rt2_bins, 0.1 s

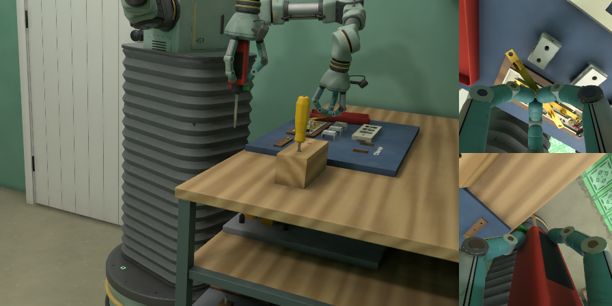R 471 -253 1017, -5 -4 -100, -78 -62 6, 37, tips 0 -23 144, 25 12 146, -27 11 146. L 437 214 866, -20 7 -98, 96 -18 -21, 3, tips 0 10 133, 9 -5 133, -8 -5 133. Base. Camera 1322 -1196 1180, -65 71 -27, 72 69 6

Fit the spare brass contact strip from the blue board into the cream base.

0 128 128 128 128 128 128 215 128 128 128 128 128 128 128 128 128 121 123 128 130 128 151 255 128 128 128 128 128 128 128 128 128 128 128 128
